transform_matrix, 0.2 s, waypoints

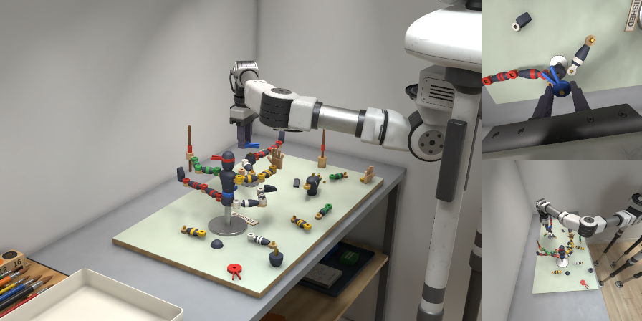R 848 -59 158, -1 0 -100, -19 98 0, 33. Base. Camera -317 1373 866, 59 -71 -38, -77 -64 1
matrix: -0.981 -0.193 -0.007 0.848 -0.193 0.981 0.001 -0.059 0.007 0.003 -1.000 0.158; gripper: 0.033
base: 0.000 0.000 0.000

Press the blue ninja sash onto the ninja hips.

matrix: -0.992 -0.126 -0.007 0.844 -0.126 0.992 0.002 -0.065 0.007 0.003 -1.000 0.158; gripper: 0.000
